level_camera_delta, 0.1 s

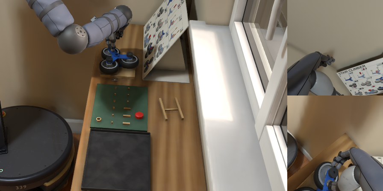R -58 977 1529, 1 100 -1, -26 1 97, 35, tips 15 21 124, 24 71 125, 6 72 125, -10 40 66, -21 39 60. L 102 503 1655, 0 100 0, -97 0 -24, 96, tips 15 12 123, 21 -106 124, 4 -106 125, -13 -107 122, -28 -104 102. Camera 1815, 5 63 78, 100 -8 0

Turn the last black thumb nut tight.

R500499501500446501501t500500500i500500500m500500500r500500500l500500500 L500500501500500500500
